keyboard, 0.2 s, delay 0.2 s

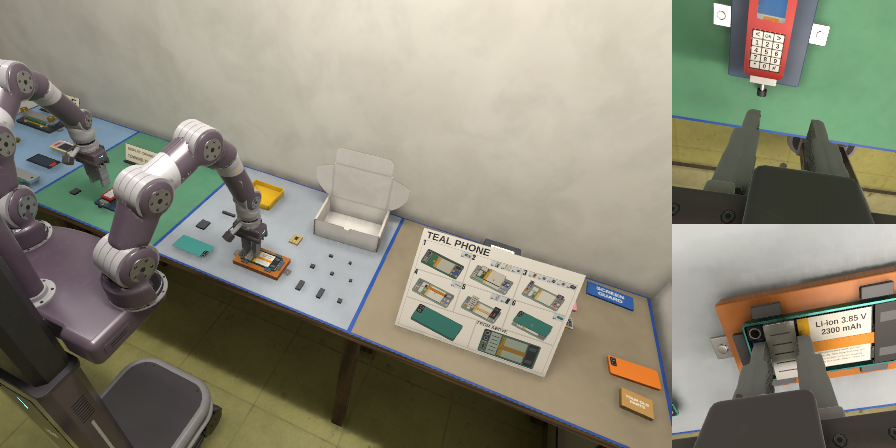R -199 969 928, 0 100 1, 92 0 -40, 24. L -735 873 1132, 0 100 -1, 92 0 -40, 40. Base. Camera 1008, 5 67 74, 100 -8 0

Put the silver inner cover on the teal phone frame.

R> d1 z15
